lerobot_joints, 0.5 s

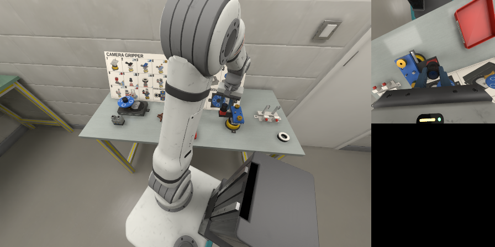R joints 97 13 112 0 55 167, 7 -447 152, 0 0 -100, 100 10 0, 28. Torso joints 407. Base. Head -62 52. Camera -41 84 632, 29 -54 -79, -88 -47 0
{"j1.pos": 96.8, "j2.pos": 13.0, "j3.pos": 112.3, "j4.pos": 0.1, "j5.pos": 54.8, "j6.pos": 167.5, "grip.pos": 26, "t1.pos": 407.2, "forward.pos": 0.0, "left.pos": 0.0, "turn_left.pos": 0.0, "pan.pos": -62.1, "tilt.pos": 51.9}

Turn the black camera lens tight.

{"j1.pos": 96.8, "j2.pos": 13.0, "j3.pos": 112.3, "j4.pos": 0.1, "j5.pos": 54.8, "j6.pos": 166.5, "grip.pos": 39, "t1.pos": 407.2, "forward.pos": 0.1, "left.pos": 0.0, "turn_left.pos": 0.0, "pan.pos": -62.1, "tilt.pos": 51.9}
